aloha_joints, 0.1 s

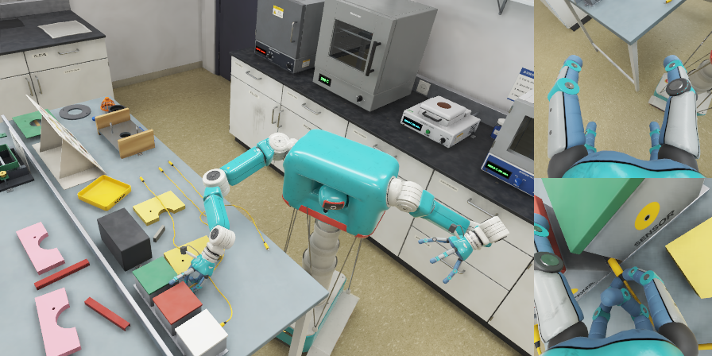R joints 70 38 -59 74 -145 72 68, 694 -242 14, 66 -19 -73, -70 20 -69, 67, tips 0 -98 105, 9 0 123, 0 -17 79, -9 0 124. L joints -26 57 71 127 -57 94 -89, 240 447 189, 51 -59 -62, -43 -80 40, 126, tips 0 73 123, 73 0 123, 0 -73 123, -73 0 123. Torso joints 369. Base. Camera 1364 370 1214, -70 -37 -61, -52 85 8
[-0.451, 1.000, 1.231, 2.215, -0.998, 1.644, -1.552, 1.00, 0.000, 0.073, 0.123, 0.073, 0.000, 0.123, 0.000, -0.073, 0.123, -0.073, 0.000, 0.123, 1.217, 0.671, -1.038, 1.298, -2.532, 1.259, 1.194, 0.54, 0.000, -0.098, 0.105, 0.009, 0.000, 0.123, 0.000, -0.017, 0.079, -0.009, 0.000, 0.124, 0.369, 0.000, 0.000, 0.000]

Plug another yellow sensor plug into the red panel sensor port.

[-0.451, 1.000, 1.231, 2.215, -0.999, 1.644, -1.552, 1.00, 0.000, 0.073, 0.123, 0.073, 0.000, 0.123, 0.000, -0.073, 0.123, -0.073, 0.000, 0.123, 1.217, 0.671, -1.038, 1.297, -2.532, 1.259, 1.194, 0.53, 0.000, -0.098, 0.106, 0.000, 0.000, 0.120, 0.000, -0.017, 0.079, 0.000, 0.000, 0.120, 0.369, 0.000, 0.000, 0.000]
